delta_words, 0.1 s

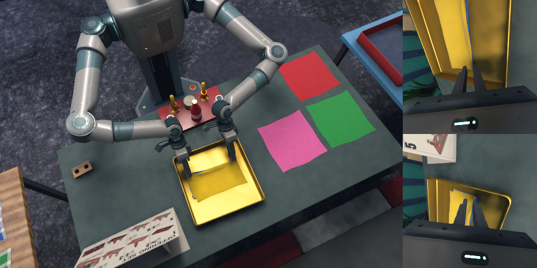R -113 1221 338, 19 85 -49, -30 53 79, 17. L 91 1221 414, 19 85 -49, -29 53 80, 17. Base. Camera 1274, -4 92 40, 100 4 0

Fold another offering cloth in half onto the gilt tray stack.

R left 6 up 25 away 17 tipaway 3 tipleft 1 L left 7 up 26 away 15 tipaway 3 tipleft 1 B500500500
